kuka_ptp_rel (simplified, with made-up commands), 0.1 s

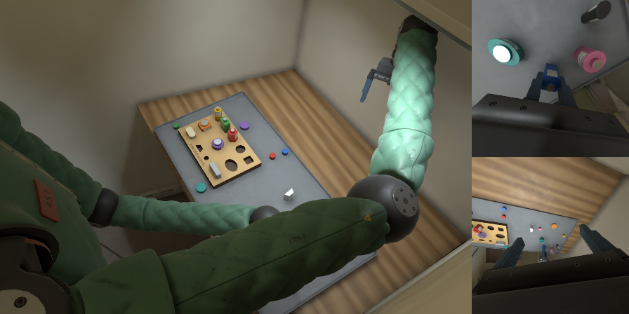R joints 73 15 -66 53 67 -110 13, 974 -128 367, -24 -12 -96, 35 -93 3, 110. L joints 10 -1 -49 100 8 -107 -8, 509 -170 67, 0 -1 -100, -85 -53 1, 29. Torso joints 940. Camera 233 -410 1085, 34 46 -82, 79 -61 -1

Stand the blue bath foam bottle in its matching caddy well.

L: PTP_REL {A1 0.05, A2 0.25, A3 1.21, A4 1.08, A5 0.06, A6 -1.01, A7 0.89}
L: GRIP(0.0)
